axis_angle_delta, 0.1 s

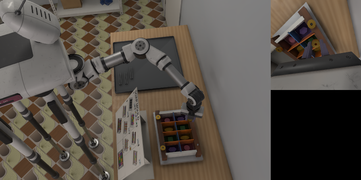R 734 -342 120, 0 0 -100, 78 -62 0, 26. Base. Camera 297 -845 1336, 16 55 -82, 93 -37 -7

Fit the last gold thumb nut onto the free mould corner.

position: -0.9 -5.2 0.1; rotation: -0.06 0.00 1.00 8.5; gripper: 1.9
